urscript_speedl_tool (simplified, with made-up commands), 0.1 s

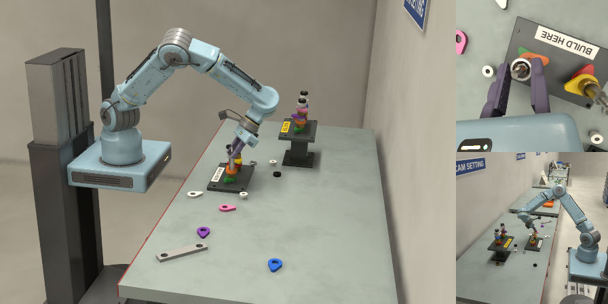R 24 666 1677, -54 82 -19, -33 0 95, 25. Base. Camera 783, 1 37 93, 100 -2 0

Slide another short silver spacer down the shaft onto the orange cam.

speedl(in_tool([-0.028, 0.002, 0.046, 0.00, 0.00, 0.00]), a=5)
rq_move(200)
set_base([0.000, 0.000, 0.00])
